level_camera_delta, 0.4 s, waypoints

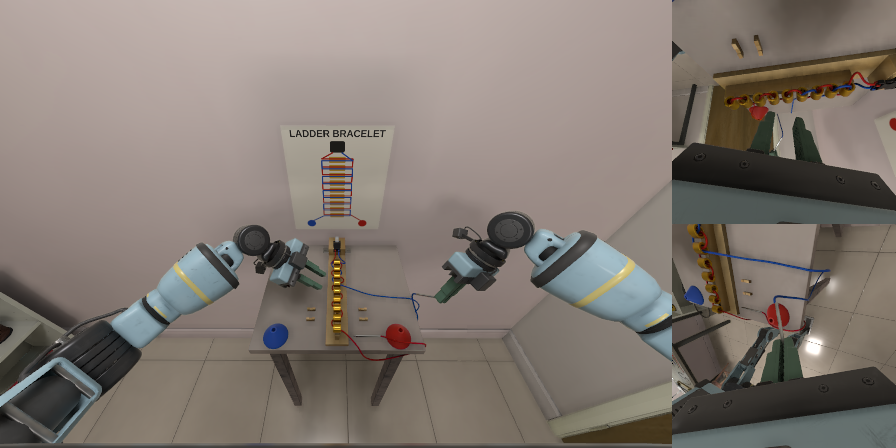R 253 473 295, -41 90 -15, 85 44 28, 3. L -46 504 366, 71 71 -1, 25 -24 94, 26. Base. Head 0 40. Camera 621, 0 64 77, 100 0 0

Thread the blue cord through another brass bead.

R393514518496530530497 L558490485524523500500 B500500500
